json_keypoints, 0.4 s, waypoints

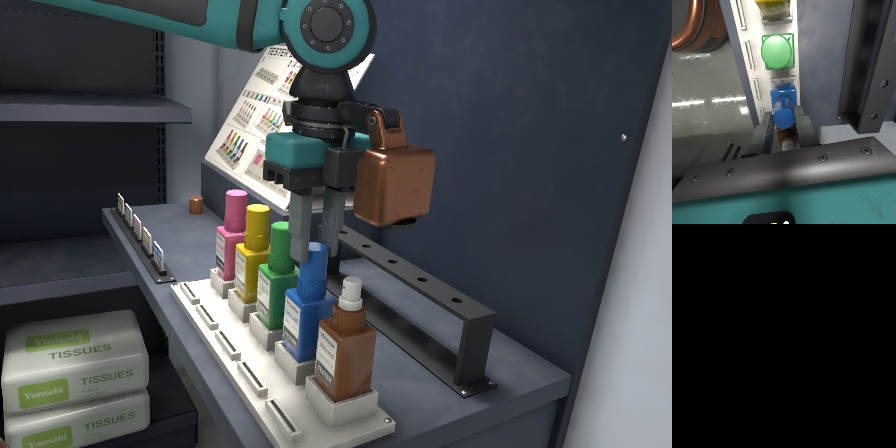R 726 -170 963, 0 0 -100, 86 50 0, 29. Camera 650 -708 1165, 17 94 -31, 99 -15 9
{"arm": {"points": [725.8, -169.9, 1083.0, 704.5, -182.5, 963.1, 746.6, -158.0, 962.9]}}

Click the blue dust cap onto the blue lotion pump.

{"arm": {"points": [725.6, -169.8, 1082.3, 697.9, -185.8, 962.4, 752.1, -154.3, 962.1]}}
